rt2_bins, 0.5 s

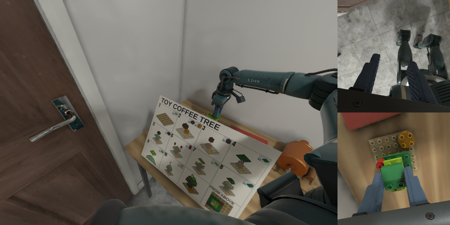R 490 -457 116, 0 -1 -100, -43 90 0, 31. L 284 269 499, 0 -1 -100, -7 -100 1, 42. Base. Camera 108 -31 556, 71 -28 -65, -37 -93 0

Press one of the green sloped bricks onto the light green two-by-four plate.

0 128 128 115 128 128 128 255 128 128 128 128 128 128 159 128 128 128
